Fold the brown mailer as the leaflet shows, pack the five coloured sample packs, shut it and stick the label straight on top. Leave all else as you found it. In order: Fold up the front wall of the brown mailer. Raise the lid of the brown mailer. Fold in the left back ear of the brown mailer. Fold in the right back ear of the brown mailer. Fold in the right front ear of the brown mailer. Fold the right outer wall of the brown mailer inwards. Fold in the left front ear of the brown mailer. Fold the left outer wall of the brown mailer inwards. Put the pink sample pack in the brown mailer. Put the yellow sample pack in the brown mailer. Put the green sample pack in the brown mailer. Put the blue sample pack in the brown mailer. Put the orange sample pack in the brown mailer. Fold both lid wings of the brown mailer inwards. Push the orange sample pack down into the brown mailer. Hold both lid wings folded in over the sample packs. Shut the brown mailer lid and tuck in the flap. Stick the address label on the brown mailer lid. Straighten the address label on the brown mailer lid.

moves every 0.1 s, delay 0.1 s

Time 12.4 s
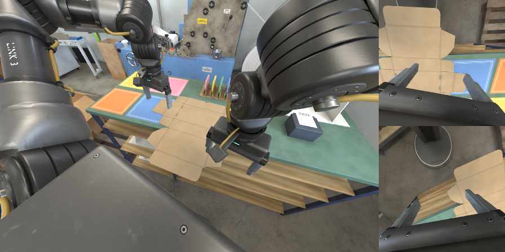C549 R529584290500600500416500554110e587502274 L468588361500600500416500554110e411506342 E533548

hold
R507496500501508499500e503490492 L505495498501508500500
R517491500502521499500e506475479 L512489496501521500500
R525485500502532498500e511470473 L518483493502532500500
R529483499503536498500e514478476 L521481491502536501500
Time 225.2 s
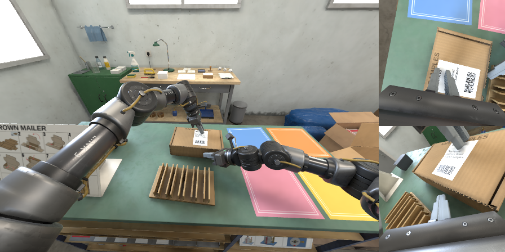C538 R520627352433554551571525566000e626584295 L521619387541591495489500401014e463545330 E506538

R501504512 L500504499505500500516
R502501511 L499504496505500500500
L499504493502500500529
R501500502500500500500 L499504489
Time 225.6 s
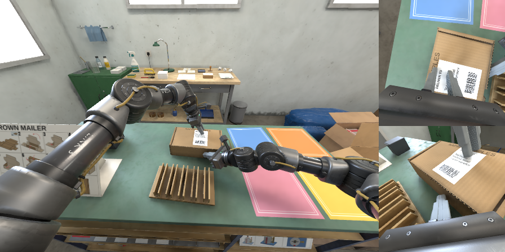C538 R520630355438556555566500575000e624584297 L520620387541591500489505401029e458543331 E506538

L499504487499501500518
L499504487
L499504487500500500517
L499504488
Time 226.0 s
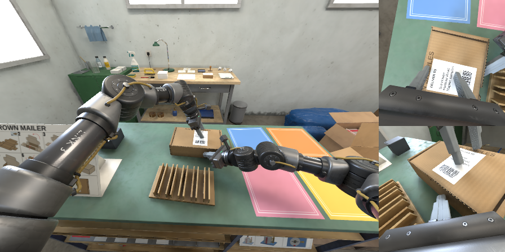C538 R521629355438556555566500575000e624584297 L520619383541591500489505401060e454540331 E506538

L499504488500500500517
L499504488
L500504488
hold
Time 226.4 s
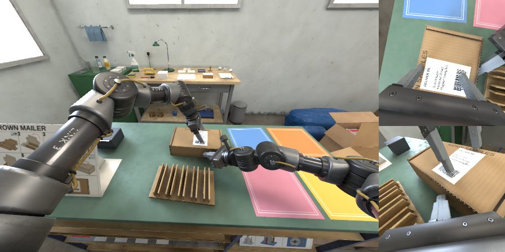C538 R521629355438556555566500575000e624584296 L520619380541591501489505401091e449539332 E506538

hold
L500503499
hold
hold
R512487491497505498500 L495482498
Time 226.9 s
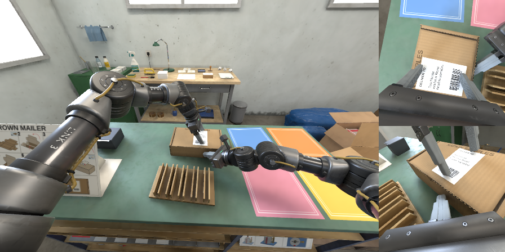C538 R521629355438556555566500575000e624584296 L519620378541591500489505401091e448538332 E506538

R525473483495509496500e514466499 L489462497
R535460480494512495500e518449499 L478450491
R537459483493512495540 L468456481
R539459487493512495540 L460464476
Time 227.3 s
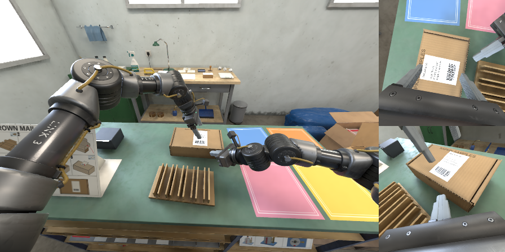C538 R530620349447562558574501567000e628574296 L514607375541591500489505401091e443531330 E506538

R540461490492513494540 L457468476
R540461490492513494540 L456470475
R541460489492513494540 L457469473
R541460488493512494540 L456469472
